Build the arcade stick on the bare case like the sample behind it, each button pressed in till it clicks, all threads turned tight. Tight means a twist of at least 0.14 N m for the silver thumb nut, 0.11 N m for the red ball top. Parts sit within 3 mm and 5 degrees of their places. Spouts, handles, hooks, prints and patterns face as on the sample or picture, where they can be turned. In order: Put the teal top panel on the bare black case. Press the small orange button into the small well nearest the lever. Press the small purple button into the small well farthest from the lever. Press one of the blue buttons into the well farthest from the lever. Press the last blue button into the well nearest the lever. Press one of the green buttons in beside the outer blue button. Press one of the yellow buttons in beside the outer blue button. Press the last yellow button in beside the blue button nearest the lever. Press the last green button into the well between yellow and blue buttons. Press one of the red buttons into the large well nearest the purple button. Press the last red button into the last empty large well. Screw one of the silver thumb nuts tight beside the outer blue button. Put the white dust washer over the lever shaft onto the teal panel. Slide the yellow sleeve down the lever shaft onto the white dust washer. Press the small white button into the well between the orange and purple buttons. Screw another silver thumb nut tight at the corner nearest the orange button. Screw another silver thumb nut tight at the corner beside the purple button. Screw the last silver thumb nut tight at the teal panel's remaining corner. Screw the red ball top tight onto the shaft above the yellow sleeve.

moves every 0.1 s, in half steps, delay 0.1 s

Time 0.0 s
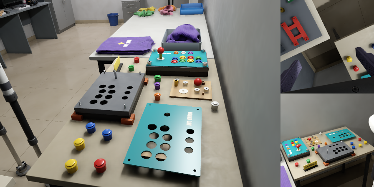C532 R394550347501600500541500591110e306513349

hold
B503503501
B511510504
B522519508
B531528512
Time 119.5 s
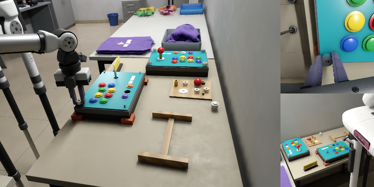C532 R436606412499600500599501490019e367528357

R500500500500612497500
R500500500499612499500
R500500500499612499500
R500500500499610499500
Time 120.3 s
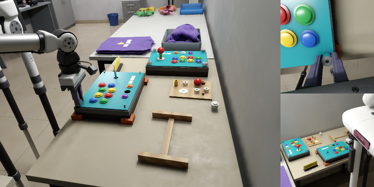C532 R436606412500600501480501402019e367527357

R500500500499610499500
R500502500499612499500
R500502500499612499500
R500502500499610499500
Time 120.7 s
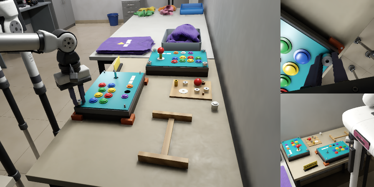C532 R436606412500600501414500449019e367526358

R500502500500610500500
R500502500499612499500e497504497
R500502500499604499500
R500502500500566500500
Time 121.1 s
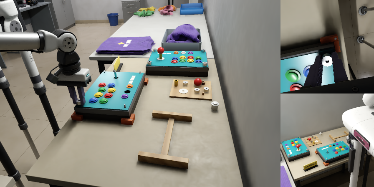C532 R436606412500600500404500529019e367525358

hold
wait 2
R500500500500500500510
R500500500500500500509
hold
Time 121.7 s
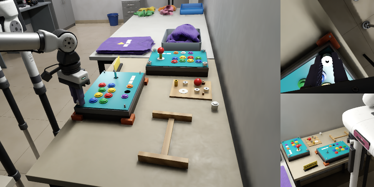C532 R436606412500600500417500556019e367525358

hold
hold
hold
R500500500500474500500
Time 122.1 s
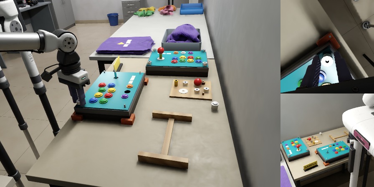C532 R436606412500600500417500555028e367525358

R500500500500430500500
R500500500500400500500
R500500500501392501500
R500500500501390501500
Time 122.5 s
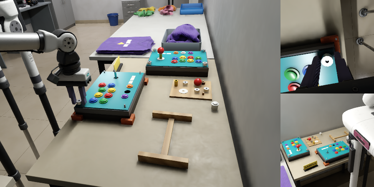C532 R436606412500600500400500504028e367525358

R500500500501388501500
R500500500500388500500
R500500500500388500500e499510499
R500500500500390500500
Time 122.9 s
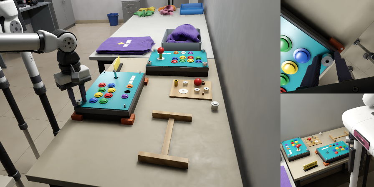C532 R436606412500600500430500429028e367526358

R501500499501390501500
R500500500500388503500
R500500500499388501500
R499500499500390500500
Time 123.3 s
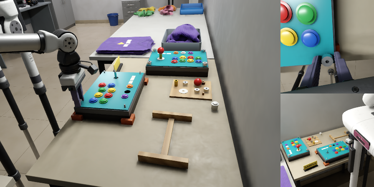C532 R436606412499600500506500400028e367527357

R499500499501390501500e496508498
R500500500501388501500
R501500501501388501500
R500500500500390500500
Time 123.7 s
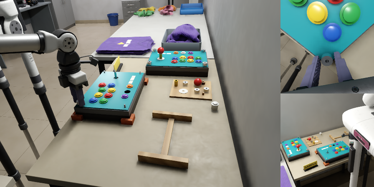C532 R436606412500600500578500437028e367528357

R500500500500390500500
R500500500501390501500
R500500500500388503500e501508499
R500500500499388501500
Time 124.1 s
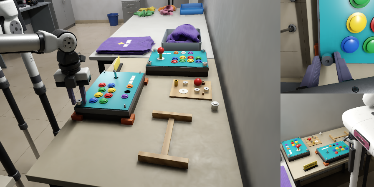C532 R436606412500600500599500515028e367528357

R500500500500390500500
R501500499501390501500
R500500500501388501500
R500500500501388501500
